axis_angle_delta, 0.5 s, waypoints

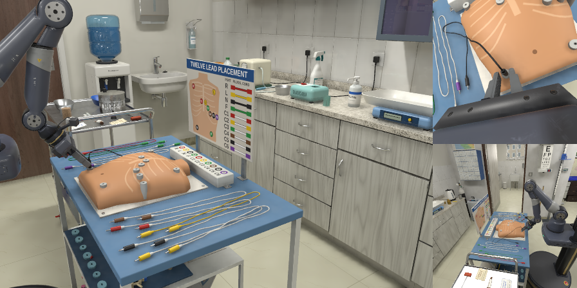R 373 -47 89, 61 -10 -78, -16 -99 0, 21. Base. Camera 103 -1300 563, 51 79 -32, 84 -55 -1

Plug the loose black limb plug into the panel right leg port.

position: -0.8 1.2 5.6; rotation: 0.39 0.91 -0.14 5.9
